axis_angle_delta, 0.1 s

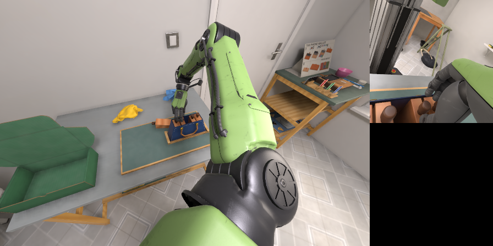R 421 -394 167, -9 10 -99, -37 92 13, 32, tips 16 24 124, 24 71 126, 7 71 125, -10 42 59. Base. Head -49 49. Camera 102 -59 644, 44 -50 -75, -75 -66 0

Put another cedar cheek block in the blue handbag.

position: 0.0 0.0 1.6; rotation: 0.91 0.29 -0.30 1.4; gripper: 3.9; thumb: 0.0 -0.3 0.0; index: 0.0 0.2 0.0; middle: -0.1 0.8 0.0; ring: 0.0 -0.1 0.5
